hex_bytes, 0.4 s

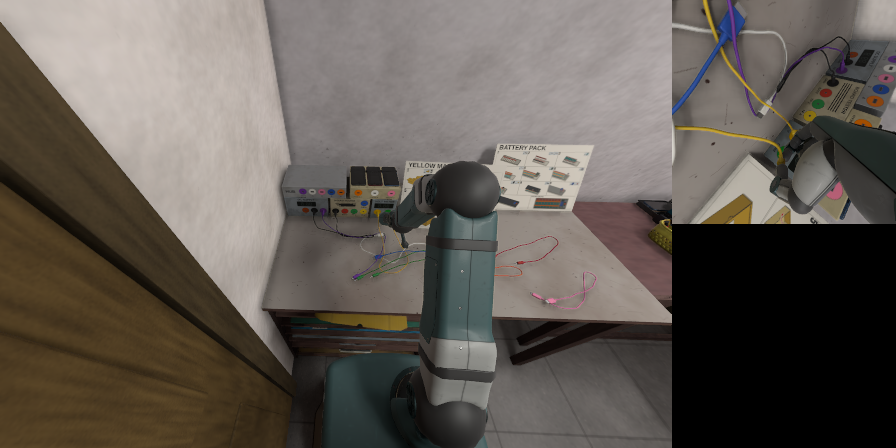R 254 675 647, 64 53 55, -76 37 53, 0, tips 17 36 106, 19 57 108, 6 44 63. Base. Camera 757, 0 74 68, 100 0 0

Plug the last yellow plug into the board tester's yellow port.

873C8D646657603272FFF800800800800800800800800800800800800
